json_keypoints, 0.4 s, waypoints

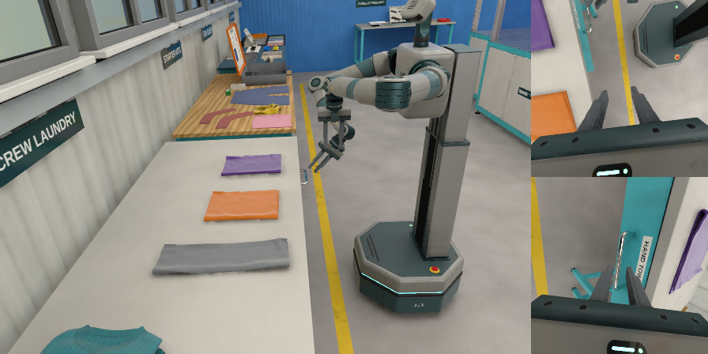R 522 -58 749, 64 0 -76, 76 -1 64, 29. L 459 257 1012, 0 -9 -100, -100 1 0, 50. Base. Camera 645 1744 1632, 7 -89 -46, -100 -4 -6
{"right": {"points": [444.5, -57.6, 840.8, 503.2, -58.0, 733.3, 540.4, -58.3, 764.6]}, "left": {"points": [459.3, 268.3, 1131.8, 424.3, 257.5, 1012.4, 493.9, 257.1, 1012.3]}, "base": [0.0, 0.0, 0.000]}

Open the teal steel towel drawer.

{"right": {"points": [483.6, -58.1, 795.7, 542.3, -58.5, 688.2, 579.5, -58.7, 719.5]}, "left": {"points": [459.4, 268.3, 1131.8, 424.3, 257.4, 1012.4, 494.0, 257.1, 1012.3]}, "base": [-0.1, 0.0, 0.000]}
